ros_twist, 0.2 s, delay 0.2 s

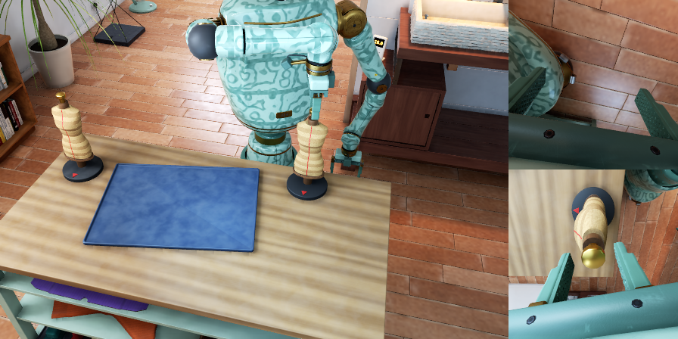R 427 -12 1133, 0 0 -100, -96 28 0, 50. L 12 358 462, 0 0 -100, 47 88 0, 110. Base. Camera 1453 -478 1862, -73 21 -65, 27 96 0

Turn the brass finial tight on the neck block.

right_twist: {linear: {x: -0.092, y: -0.106, z: 0.107}, angular: {x: 0.00, y: 0.00, z: 0.00}}
right_gripper: {position: 0.050}
left_twist: {linear: {x: 0.000, y: 0.000, z: 0.000}, angular: {x: 0.00, y: 0.00, z: 0.00}}
left_gripper: {position: 0.110}
cmd_vel: {linear: {x: 0.000, y: 0.000}, angular: {z: 0.00}}
